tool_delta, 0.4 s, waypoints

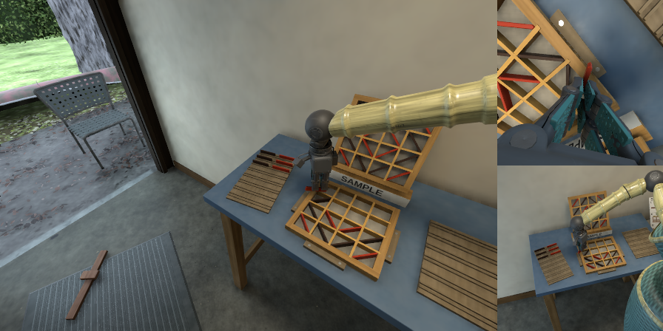R 219 537 530, 14 99 0, 8 -1 100, 5. Base. Camera 609, -3 64 77, 100 4 0

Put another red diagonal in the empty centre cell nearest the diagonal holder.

R441454511498503480495 B500500500
